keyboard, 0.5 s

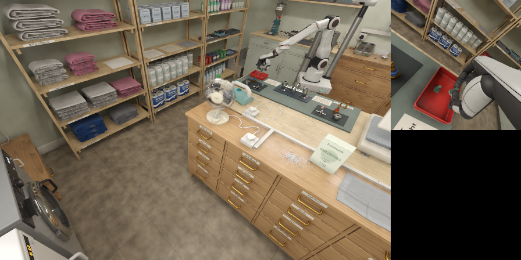R 682 729 1743, 0 100 0, -72 0 69, 0, tips 25 52 154, 26 78 156, 9 64 89, -14 60 80, -31 60 72. Base. Camera 1662, 2 66 75, 100 -2 0

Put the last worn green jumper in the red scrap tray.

> d1 f15 s1
